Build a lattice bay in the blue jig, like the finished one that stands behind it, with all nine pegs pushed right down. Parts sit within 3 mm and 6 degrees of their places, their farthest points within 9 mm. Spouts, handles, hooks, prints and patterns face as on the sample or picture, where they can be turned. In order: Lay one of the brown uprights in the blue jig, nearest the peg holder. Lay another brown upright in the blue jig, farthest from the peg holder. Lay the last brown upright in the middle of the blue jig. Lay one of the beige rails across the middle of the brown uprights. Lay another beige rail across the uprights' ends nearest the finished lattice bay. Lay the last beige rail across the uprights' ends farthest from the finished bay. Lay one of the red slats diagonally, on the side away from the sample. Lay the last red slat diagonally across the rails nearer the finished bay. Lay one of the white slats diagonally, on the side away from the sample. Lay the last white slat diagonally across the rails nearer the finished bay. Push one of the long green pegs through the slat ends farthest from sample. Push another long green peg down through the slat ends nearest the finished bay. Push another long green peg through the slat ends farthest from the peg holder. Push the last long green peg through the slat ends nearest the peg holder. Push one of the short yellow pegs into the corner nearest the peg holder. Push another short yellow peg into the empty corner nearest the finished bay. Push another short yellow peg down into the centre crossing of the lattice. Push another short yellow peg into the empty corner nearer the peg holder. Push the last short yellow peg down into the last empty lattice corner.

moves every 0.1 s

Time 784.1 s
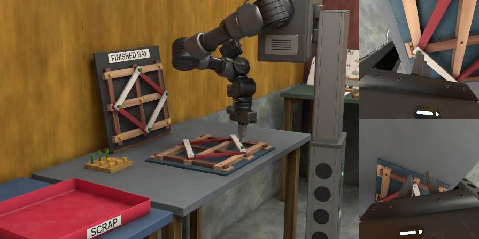C513 R567634870500600500600500507034e562541926 L562646792500600500444500583000e505558783

hold
hold
B500500496
B500500485
B500500467
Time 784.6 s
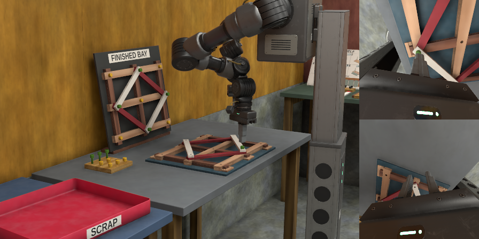C513 R568634870500600500600500505034e564541927 L562646793500600500445500584000e505558785

R501500501 B500500450
R502501502 B500500439
B500500432
B500500429
